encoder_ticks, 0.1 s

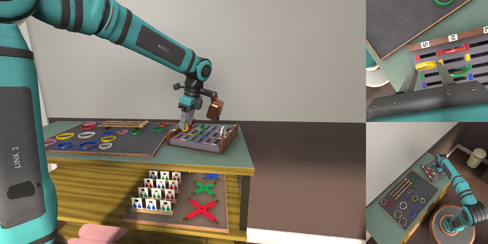R joints 53 -1 111 14 74 69, 436 -409 88, 13 20 -97, 81 -58 -1, 50. Camera -341 -292 314, 95 -13 -27, -14 -99 -3
2648,2038,3313,2203,2894,2831,50

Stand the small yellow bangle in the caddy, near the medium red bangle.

2677,2064,3318,2257,2893,2779,48
